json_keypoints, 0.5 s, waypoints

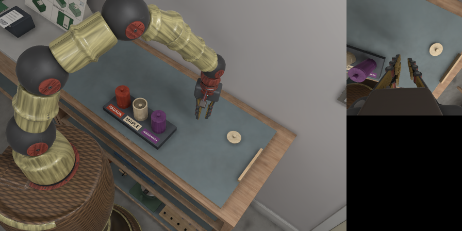R 447 -420 150, 0 1 -100, 0 -100 -1, 21. Base. Camera -311 -482 1232, 55 13 -83, 28 -96 3
{"arm": {"points": [447.8, -421.6, 269.5, 447.3, -399.6, 149.7, 447.4, -440.7, 149.3]}, "base": [0.0, 0.0, 0.000]}

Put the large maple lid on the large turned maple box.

{"arm": {"points": [455.1, -569.0, 208.0, 454.9, -548.3, 88.0, 455.0, -589.4, 88.0]}, "base": [0.0, 0.1, 0.000]}
